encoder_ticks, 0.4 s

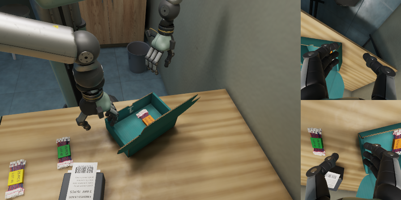R joints 94 30 -112 103 -70 -1 82, 498 -140 918, 1 0 -100, 17 99 0, 61, tips 0 -40 145, 23 39 146, 0 38 146, -23 38 147. L joints 84 56 -96 129 -73 -14 71, 426 201 953, 13 -14 -98, 0 99 -14, 60, tips 0 40 145, 23 -38 146, 0 -38 147, -23 -38 146. Torso joints 803. Base. Camera 868 -277 1515, -44 45 -77, 63 77 9
3119,2386,772,3220,1257,2031,2982,61,0,-40,145,23,39,146,0,38,146,-23,38,147,3008,2689,959,3515,1213,1890,2851,60,0,40,145,23,-38,146,0,-38,147,-23,-38,146,803,0,0,2048

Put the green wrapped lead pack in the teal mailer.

3118,2551,736,3270,1275,1999,2928,61,0,-40,145,23,39,147,0,39,146,-23,39,147,3005,2688,957,3512,1216,1887,2848,60,0,39,145,23,-38,146,0,-38,147,-23,-38,146,805,0,0,2048
